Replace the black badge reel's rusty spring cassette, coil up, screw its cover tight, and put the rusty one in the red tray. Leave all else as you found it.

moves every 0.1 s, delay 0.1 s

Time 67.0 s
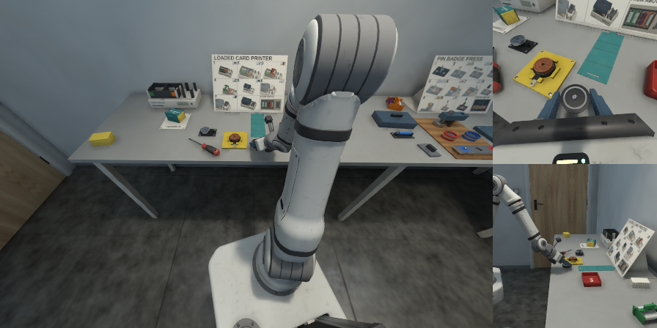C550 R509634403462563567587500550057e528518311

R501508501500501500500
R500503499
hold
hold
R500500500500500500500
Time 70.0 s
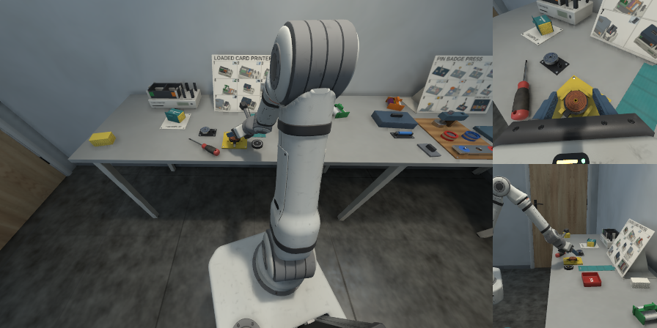C550 R481627412446563556572500570068e520520317

R500510499
R500508500
R500505500
hold
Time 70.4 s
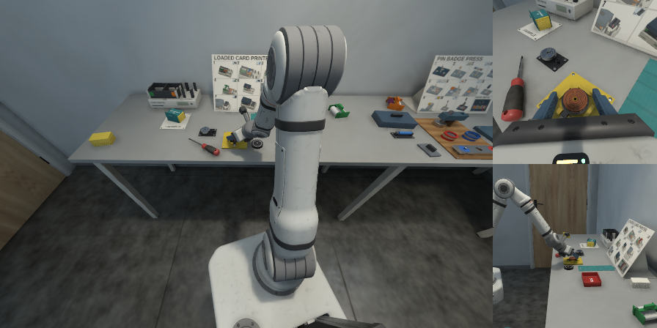C550 R480632412446563556572500570068e520522320

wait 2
R500500500500500500460
R500500500500500500460
R500500500500500500460
R500499500500500500460
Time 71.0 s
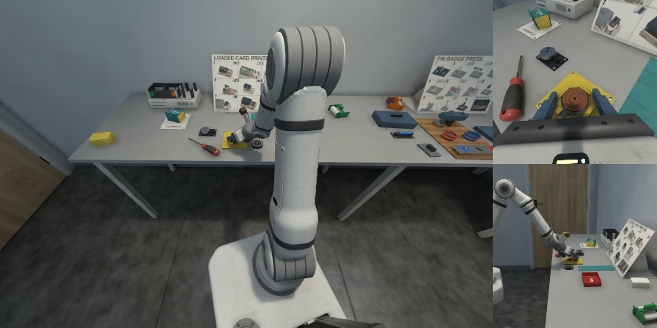C550 R480633412446563556572500569065e520522321

R500499500500500500460
R500500500500500500460
R500500500500500500490
R500500500500500500490
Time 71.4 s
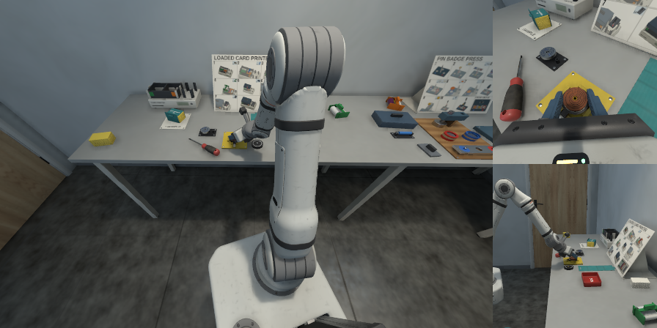C550 R480632412446563556572500569046e520522321

R500500500500500500490
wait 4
R501499500
R502498499
R502496499
R501495500
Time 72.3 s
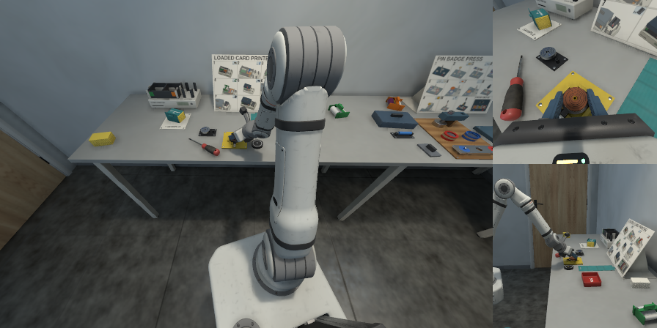C550 R481632412446563556572500570046e520522320

R500493501
R500491500
R500488500
R500488500
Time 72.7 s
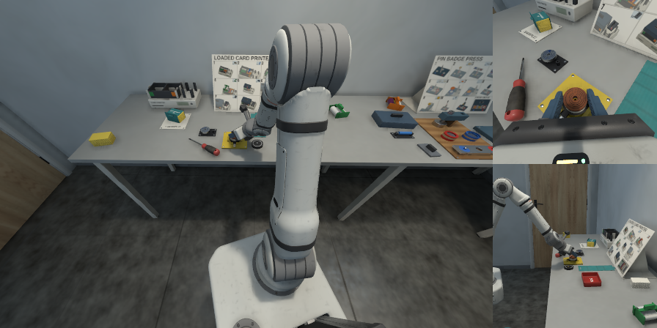C550 R481629412446563556572500570046e520521318

R500493500
hold
hold
R495501518500501500500
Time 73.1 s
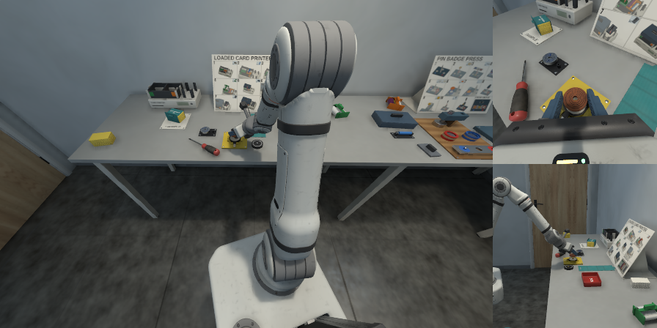C550 R481627412446563556572500570046e521520316

R489502538500503500500
R484507556500504500500
R483509561501505500500
R485514554501505500500
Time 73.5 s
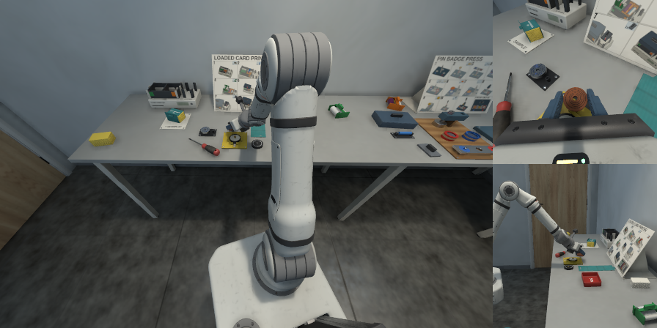C550 R476629429448563557574500567046e518525326

R488518541501504500500
R494517523
R498514509
R500507501500501500500
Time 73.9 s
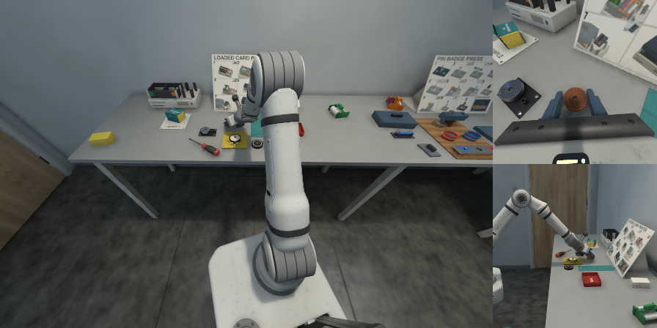C550 R472636443451563560577500563046e514535339

hold
hold
R500501499
R500502500
R500502500
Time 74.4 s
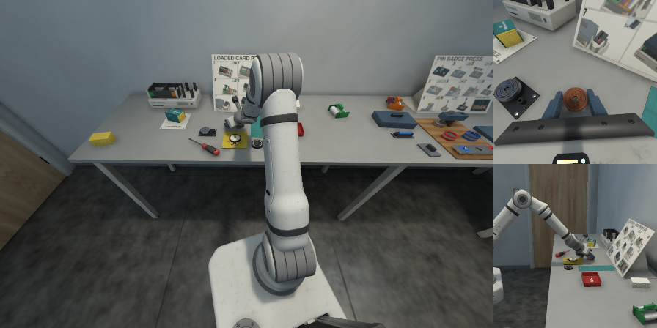C550 R472637443451563560578500563046e514535340

R500502500
hold
hold
R500500500500500500500
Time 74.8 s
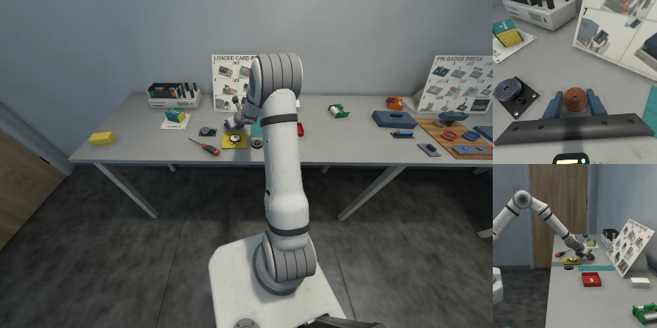C550 R472637443451563560578500563046e514536341

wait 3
R500500500500500500510
R500500500500500500508
hold
hold
R500499500
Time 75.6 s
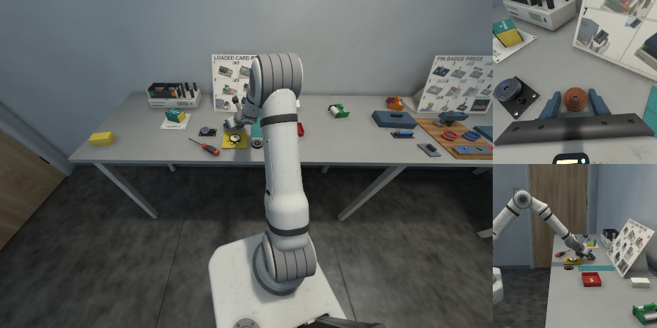C550 R472637443451563560578500563054e514536341

R500493500
R500486499
R494477496500499500500
R485473492500498500500
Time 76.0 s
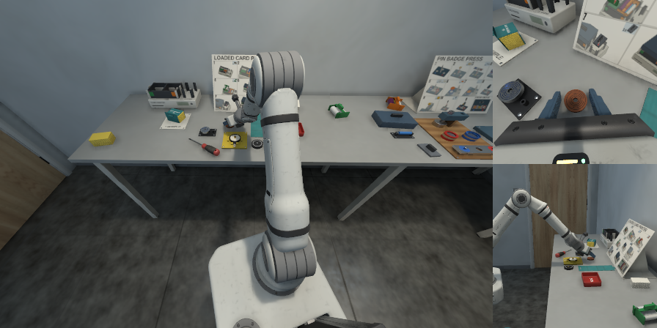C550 R472634443451563560578500563054e514535339

R471475485501497500500
R460481478501496500500
R453489474501496501500
R452496473500496501500
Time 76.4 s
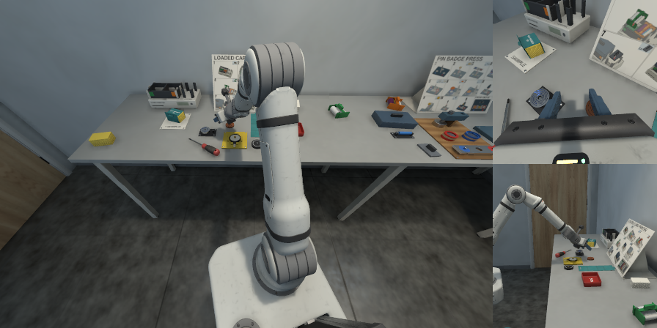C550 R459624436448562559575500567054e511530332

R458501476500497501500
R467505481500497500500
R481505489
R492502496
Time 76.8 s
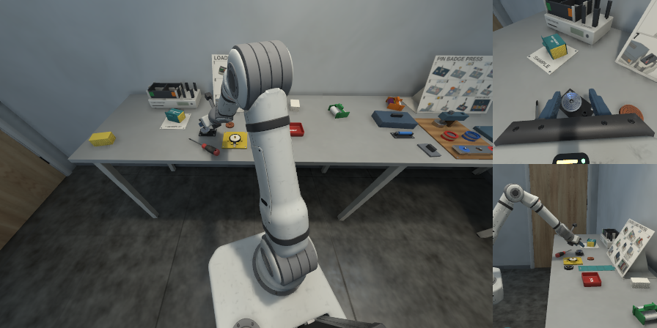C550 R443625427445562557572500570054e504528327

hold
hold
hold
R497508500500500500506
R495516500
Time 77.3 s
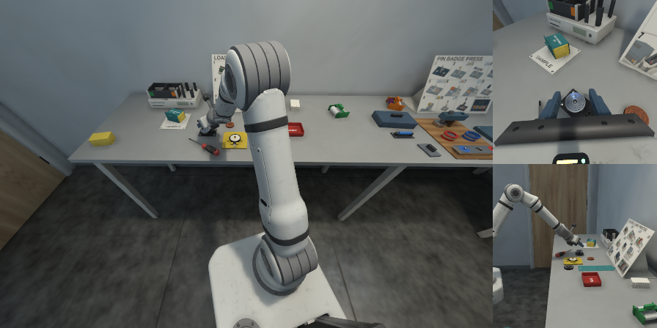C550 R442625426445562556572500570054e503528327

R495518500
R499513500
R501510499
R501509500
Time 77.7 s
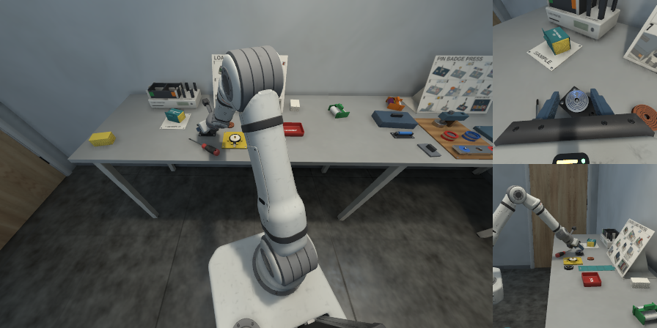C550 R440631426445562557572500570060e501531331

R500505500
hold
hold
hold
R500500500500500500460
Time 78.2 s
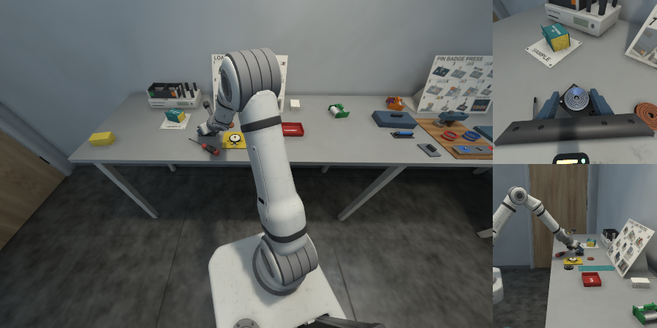C550 R440634426445562557572500570060e501532332

R500500500500500500460
R500500500500500500460
R500500500500500500460
R500500500500500500460
R499500499500500500490
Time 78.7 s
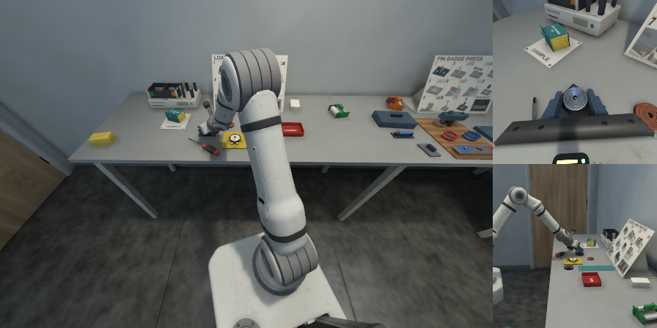C550 R440634426446562557572500569047e501532332

R499500499500500501490
R499500499500500501490
hold
hold
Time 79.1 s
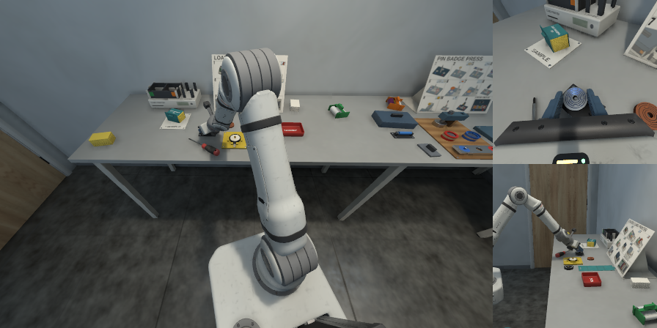C550 R440634427445561557572500569046e501532332

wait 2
R499495499
R500491499
R500488499500499500500
R502488499
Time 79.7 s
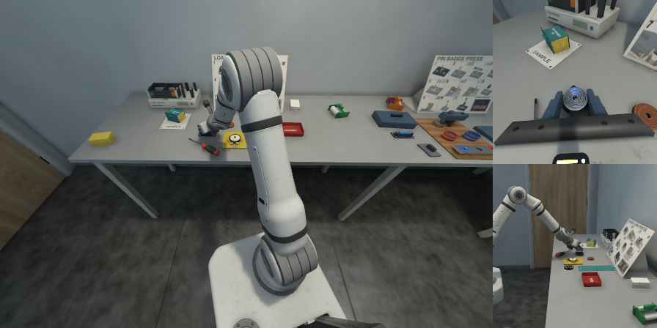C550 R440632426445561557572500569046e501531331

R514488495
R528487489
R545489483
R556493479
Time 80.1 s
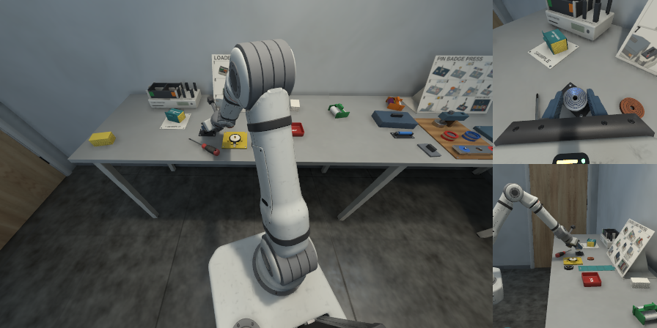C550 R448627424445561557572500570046e505528327

R561497477
R560500476
R551505480
R540509485
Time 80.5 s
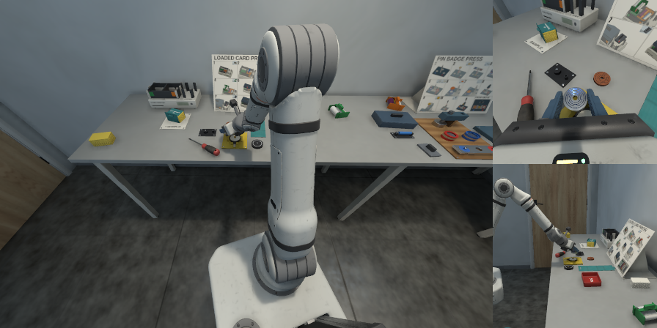C550 R473625414445561557572500570046e516521319

R522511492
R509510497
R501507500
hold
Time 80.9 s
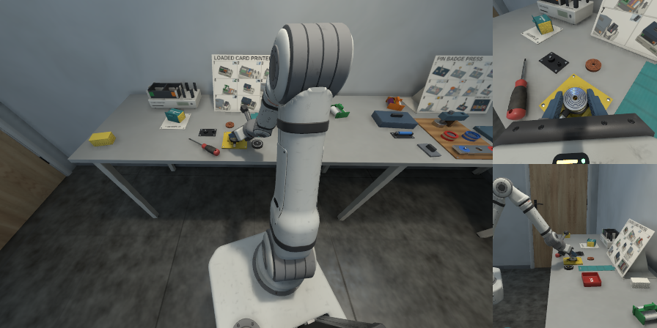C550 R481629412445561557572500570046e521521318

hold
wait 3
R499500501
R499501501
R499502501
